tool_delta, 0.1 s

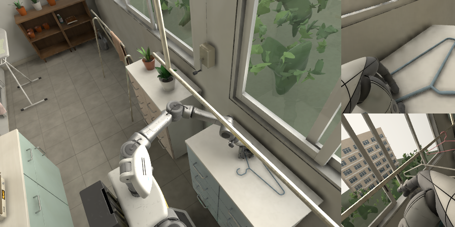R 142 584 40, 52 47 72, 83 -6 -56, 104, tips 9 -10 133, 25 112 135, 7 113 135, -11 113 131. L 293 1259 695, 3 93 -36, -100 1 -5, 11, tips 17 -32 122, 18 -71 123, 7 -47 80, -11 -44 71. Camera 2082, -10 74 66, 99 14 0

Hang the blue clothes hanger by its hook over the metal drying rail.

R500501501500500500500 L498501504499500500490t501490498i501510497m500500497r500500497
